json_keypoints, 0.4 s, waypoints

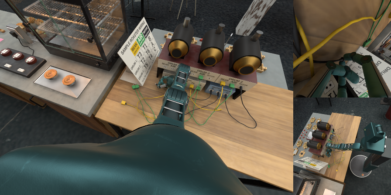R 617 102 21, 3 72 -69, 3 69 72, 20, tips 0 29 104, 12 7 149, -11 6 148. Base. Head 19 60. Camera 93 22 753, 47 16 -87, 33 -94 0
{"arm": {"points": [612.8, 14.8, 103.7, 616.3, 87.7, 6.3, 617.4, 115.6, 35.6], "thumb": [0.0, 29.3, 104.1], "index": [11.6, 6.7, 148.7], "middle": [-11.2, 6.5, 148.2]}, "base": [0.0, 0.0, 0.000], "head": [0.334, 1.052]}

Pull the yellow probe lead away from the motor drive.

{"arm": {"points": [612.8, 14.8, 111.9, 616.4, 92.8, 19.9, 617.0, 110.4, 38.4], "thumb": [0.0, 29.2, 104.2], "index": [-2.4, -1.7, 139.1], "middle": [2.8, -2.0, 138.7]}}
